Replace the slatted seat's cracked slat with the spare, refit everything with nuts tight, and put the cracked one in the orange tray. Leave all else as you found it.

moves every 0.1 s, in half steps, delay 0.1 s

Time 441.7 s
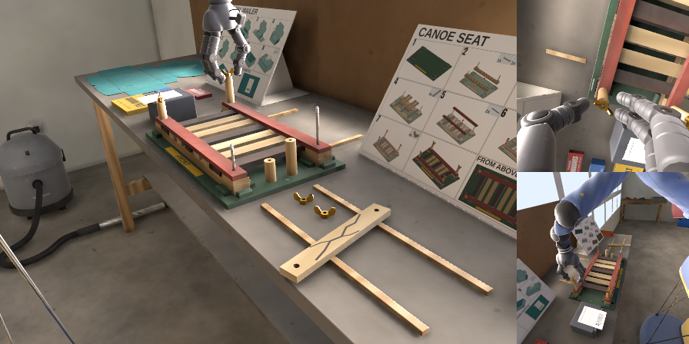C525 R473568560500600499432500427043t500466676i515532678m485532678e461436458

R497498501
R500498500500500500500
R498498499
R498498499500498500500t500502500i500497500m500498500
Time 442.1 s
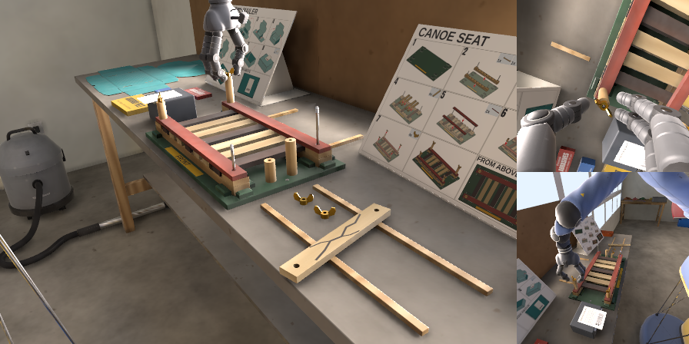C525 R473568560500600499434500425043t500466676i515532678m485532678e461436458

R496498500500466500500t500504500i500495500m500495500
R497498501502422501500t500504500i500495500
R496496500502396501500t500504500i500495500m500495500e458468517
R497496501500392500500t500504500i500495500m500495500
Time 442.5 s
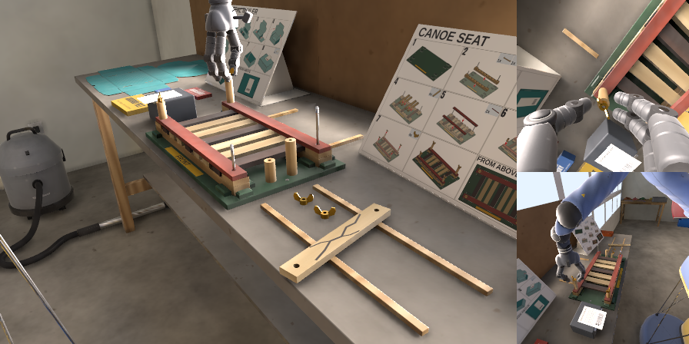C525 R473568560500600500474500403034t500471676i515527678m485527678e456431459

R496496500500426500500t500504500i500495500m500495500
R497498501500468500500t500504500i500495500m500495500
Rt500504500i500495500m500495500
Rt500504500i500495500m500495500
